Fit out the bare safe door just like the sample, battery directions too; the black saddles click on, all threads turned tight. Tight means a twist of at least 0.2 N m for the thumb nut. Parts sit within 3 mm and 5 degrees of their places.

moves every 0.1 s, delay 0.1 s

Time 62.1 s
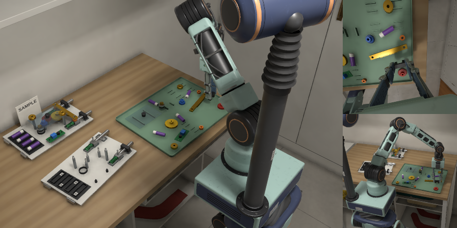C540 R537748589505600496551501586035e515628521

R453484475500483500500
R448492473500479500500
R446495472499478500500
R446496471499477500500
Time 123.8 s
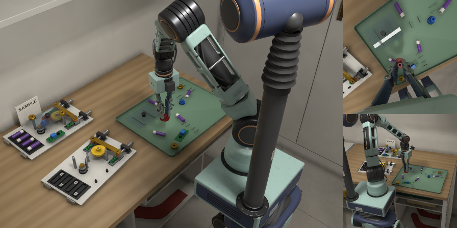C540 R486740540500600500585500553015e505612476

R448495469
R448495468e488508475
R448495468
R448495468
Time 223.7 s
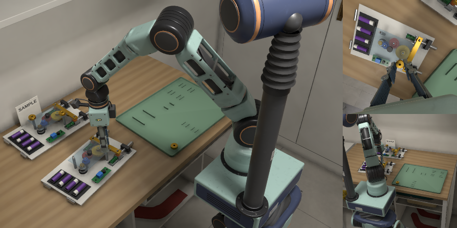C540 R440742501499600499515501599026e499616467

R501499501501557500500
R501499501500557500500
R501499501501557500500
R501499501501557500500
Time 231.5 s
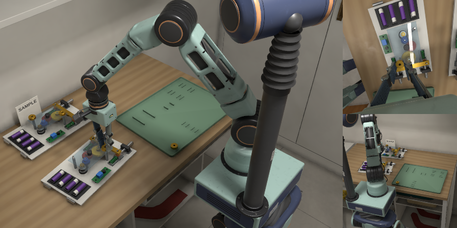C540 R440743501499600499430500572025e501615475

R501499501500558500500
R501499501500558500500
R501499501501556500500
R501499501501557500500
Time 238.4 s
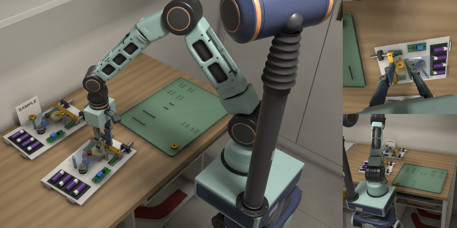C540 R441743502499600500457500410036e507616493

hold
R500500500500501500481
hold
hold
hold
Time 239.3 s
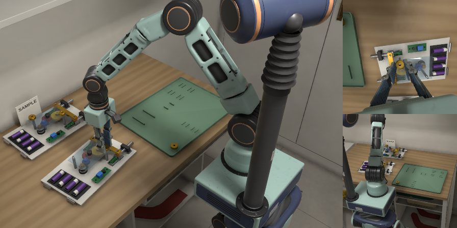C540 R440743502499600500456500410026e507616493

R500500500500542500500
R500500500500554500500
R500500500500556500500
R500500500500556500500
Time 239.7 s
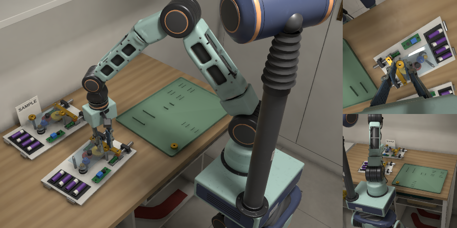C540 R440743501500600500412500453026e505615487

R500500500500556500500e495499482
R501500500500556501500
R501499500501557501500
R501499501501556500500
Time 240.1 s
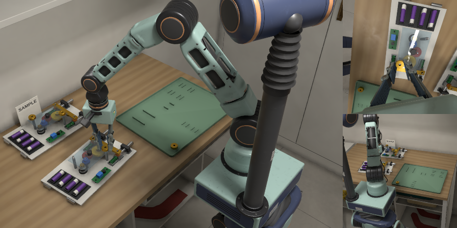C540 R440743501499600500407500536026e503615479

R501499501500556500500
R501499501500555500500
R501499501500556500500e494502481
R501499501500556500500
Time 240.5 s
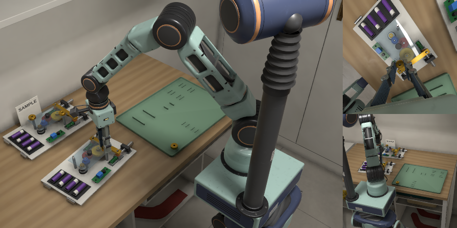C540 R440743501499600500466500594026e500615472

R501499501501556500500
R501499501501557500500
R501499501500556500500
R501499501500556500500
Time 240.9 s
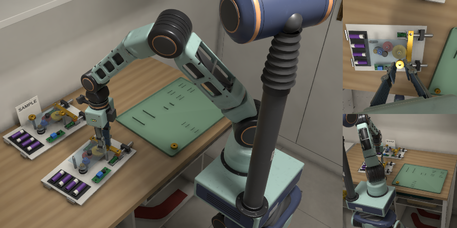C540 R440743501499600500550501587026e498617465

R501498501500556500500e493507480
R501498501500556500500
R501498501501556500500
R501498501501556500500
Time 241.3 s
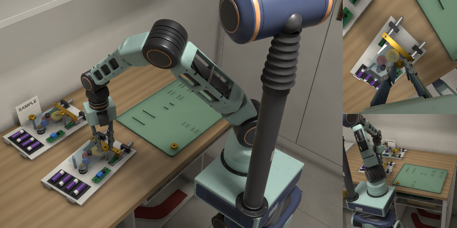C540 R440743501499600499598501519026e495620457

R501498501501555500500
R501498501500555500500
R501498501500555500500e493511480
R501498501501548500500
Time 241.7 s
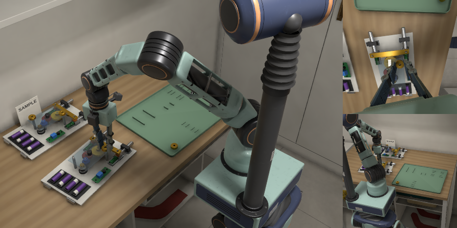C540 R440744501499600499579500439026e492625450

R501497501501539500500
R501497501501527500500
R501497501501519500500
R500497501501516500500
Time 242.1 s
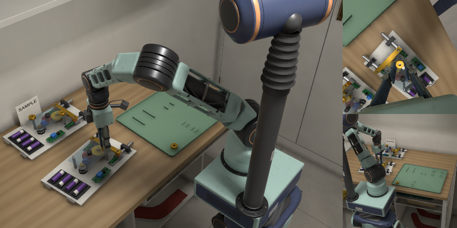C540 R440744501499600500538500407026e491627445

R500497501500515500500
R500498501500511500500
R500498501500507500500
R500498501500506500500
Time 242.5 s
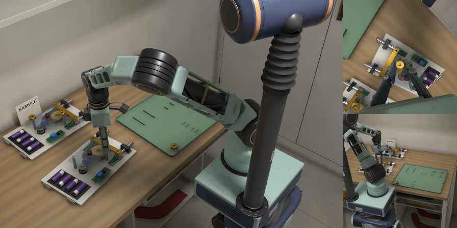C540 R441743501500600500520500402025e490629444

R500498501500506500500
R500498501501505500500
R500498501501505501500
R500498501500505501500
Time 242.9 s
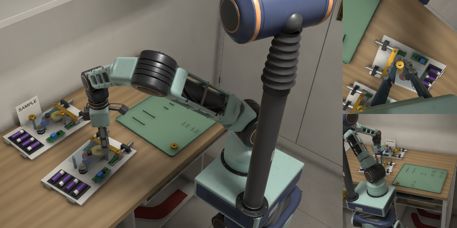C540 R441743501500600500512500401025e490629443

R500498501500505500500
R500498501501505500500
R500498501501505500500
R500498501500506500500
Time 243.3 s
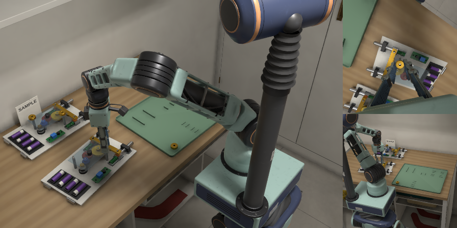C540 R441743501500600500505500400025e489630442

R500498501500506500500
R500498501500506501500
R500500500500498500500
hold
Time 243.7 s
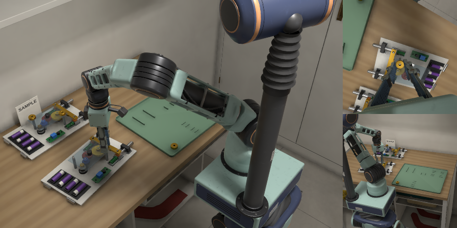C540 R441743501499600499498499400025e489630443

hold
hold
hold
R501500500500500500512
hold
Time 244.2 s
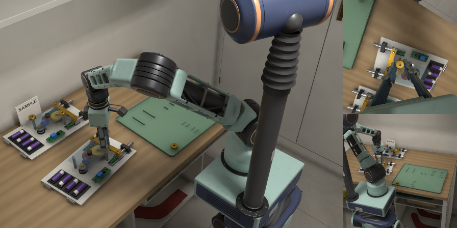C540 R440743501500600499501499400025e489630443

hold
R500500500500499500500
R500495500
R501486500500498500500
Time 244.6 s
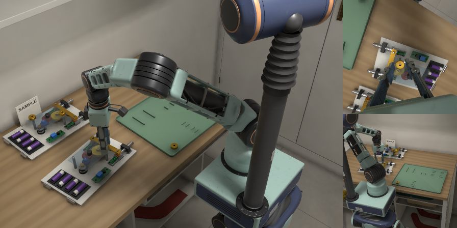C540 R441743501500600499502499400038e490629443

R511482503500487500500
R528486508500469500500
R539494512499458500500
R543501512499454499500
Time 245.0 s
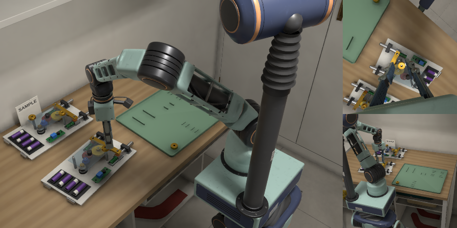C540 R449737504499600500533500406038e498619448

R542505512500453499500e522478522
R542507512500453500500e522481523
R541507512500454500500
R542508513500452499500
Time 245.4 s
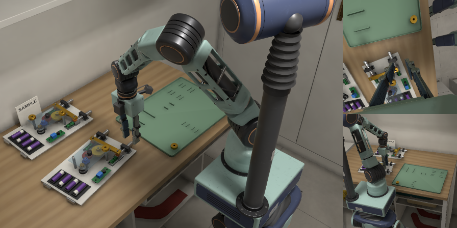C540 R467739510499600499586500450038e509610459

R542508512500452499500
R542508512500453499500
R542509512499453499500
R541510512499453500500
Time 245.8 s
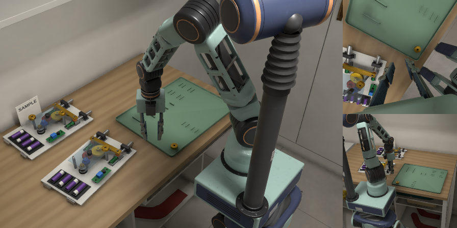C540 R486743515499600500598501519038e518604471

R537511511500458500500
R527511508500470500500
R515508504500482499500
R505504502
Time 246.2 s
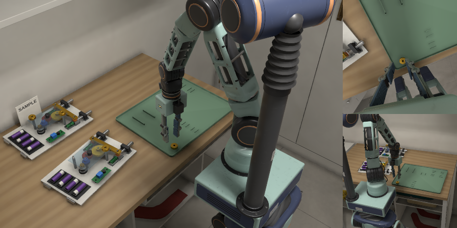C540 R500747520499600499574501567038e523603479

R502501500500498499500
R500500500
hold
hold
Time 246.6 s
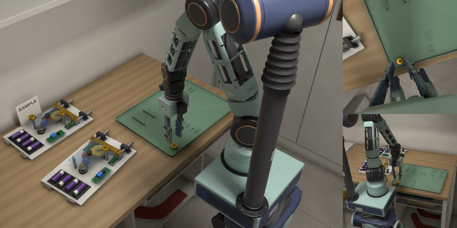C540 R501748520500600499571501570038e522604479

hold
hold
R501509499501498500500
R502517498501496501500
R501520499e485509512
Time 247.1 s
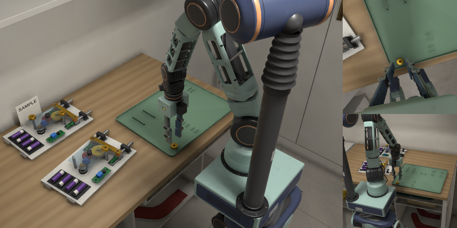C540 R501751520500600500570500572038e520605481

R500518500e485509512
R499513500
R500507500
R500503500
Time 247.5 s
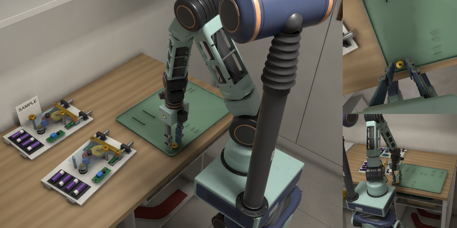C540 R501758520499600500569500572038e515608485

hold
hold
R500500500500500500480
hold
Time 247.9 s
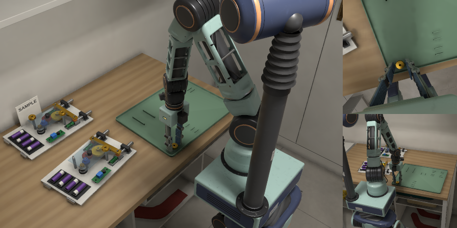C540 R501758520499600500569501572036e515608486

hold
hold
hold
hold
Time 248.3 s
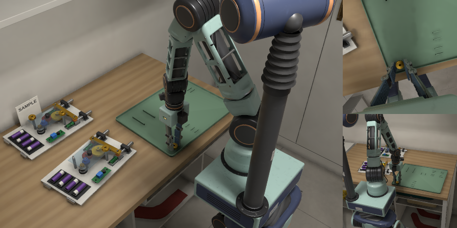C540 R501758520499600500569500572026e515608486

R500499500
R500491500
R497481499500496500500
R485473496500482500500
R472469492500467500500
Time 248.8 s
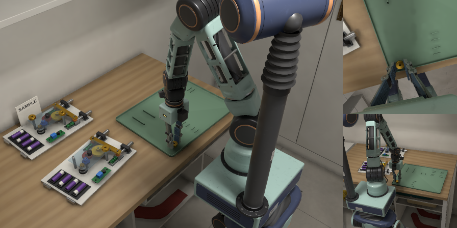C540 R500752519499600500564501577026e520605480

R464475489500459499500
R462484489500456499500
R460489489500454500500
R460492488499454501500
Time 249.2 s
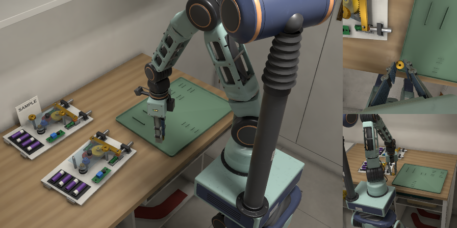C540 R484742514500600500506500600026e522603476

R460493488499454501500
R460493488500454501500e488506500
R461493488500454501500
R460493487500454500500
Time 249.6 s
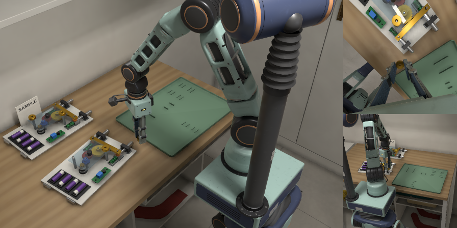C540 R466739509500600500440500580026e517606477

R461493489500455500500
R461494489500454501500
R461493488500454501500
R461493488500454501500
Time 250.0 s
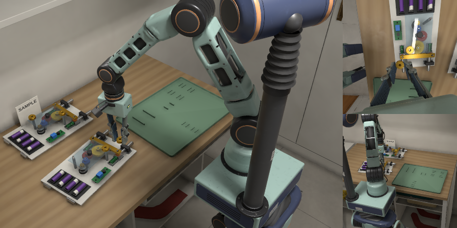C540 R449736503500600500402500521026e511609480

R461494488500454500500
R461494489500455500500e482514506
R461495489500455501500e482515506
R460497487499453501500e480518508
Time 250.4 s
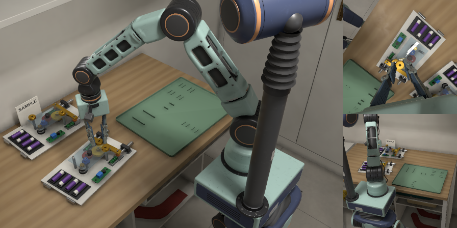C540 R432733498500600500412500453026e502616483

R461503488500454500500
R464510489500457500500
R474515492500470501500
R487517496500485501500
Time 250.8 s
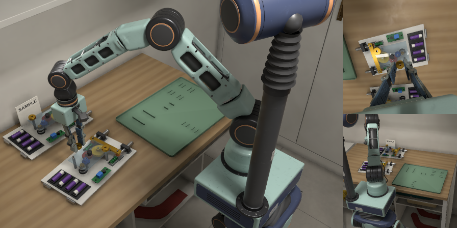C540 R416735493501600500459500409026e492626486

R496511498500494501500
hold
hold
hold
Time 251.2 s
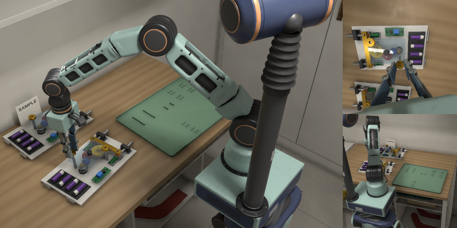C540 R414739492500600500467500405026e491628487

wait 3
R500501500
R500502500
R500503500
R500504500
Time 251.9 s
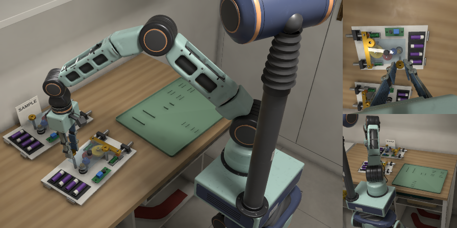C540 R414740492500600500467500406026e491628487

R501504500
R501504500
R500505500
R499505500
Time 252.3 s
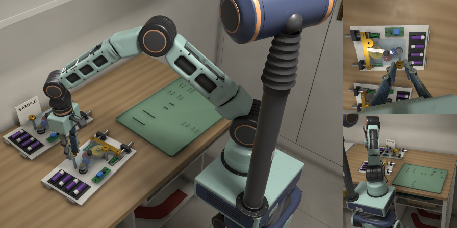C540 R414742492500600500467500406026e490629487

R499505500
R500500500
hold
hold
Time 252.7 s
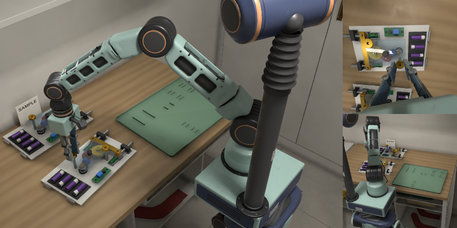C540 R414742492500600500467500406026e490629487

hold
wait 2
R499500501499524500500
R499500501500548500500
R500500501501556500500
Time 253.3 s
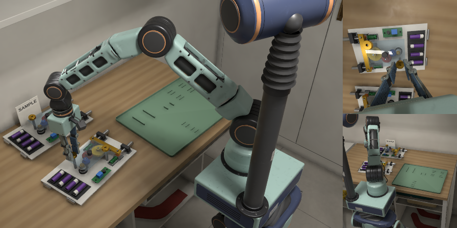C540 R414742492500600499445499417026e489629485

R500500501501558501500
R500500502501557500500
R500500502500557500500e496500481
R500499502500558500500
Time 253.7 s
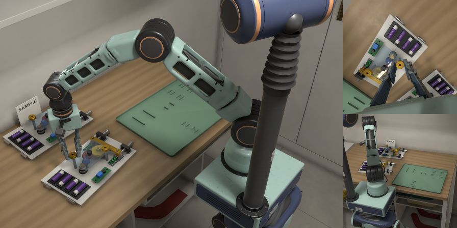C540 R414743491500600499401500489026e488628478

R500499502501557500500
R501499502501557500500
R501499502501557499500
R501499502501557499500
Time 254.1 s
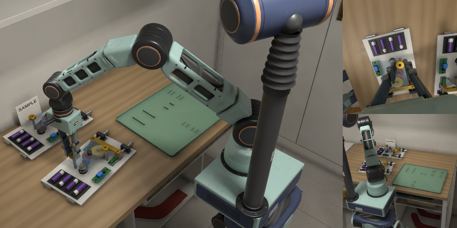C540 R413743491499600499428500569026e487629471

R501499502501557500500
R501499502501558500500e496504481
R501499502500557500500
R501498502500557500500
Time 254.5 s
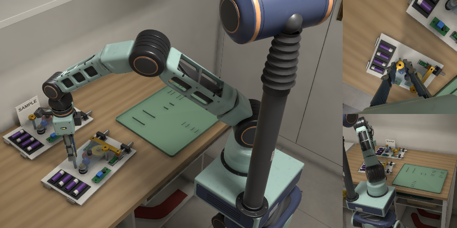C540 R413743491499600499507501600026e486630464

R501498502500557500500
R501498501500557500500e496507481
R501498501500556500500
R501498501501557500500
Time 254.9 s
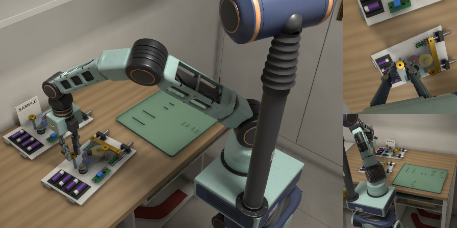C540 R413743492499600499580501559026e484633456

R501498501501558500500
R501498501500558500500
R501498501500558500500
R500497501500558500500e495512483
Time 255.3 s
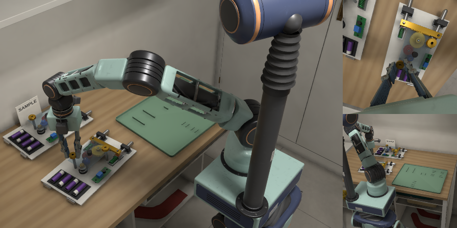C540 R414743492499600499597500477026e482636450

R500497501501558500500
R500497501501558500500
R500497501501556500500
R500497502501556500500
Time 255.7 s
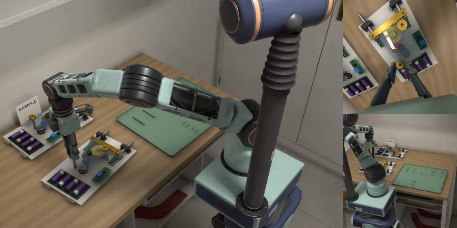C540 R414743491500600499544499410026e481642444

R500497502501557500500
R500497502501558501500e496513488
R499497502501554501500
R499496502501534500500
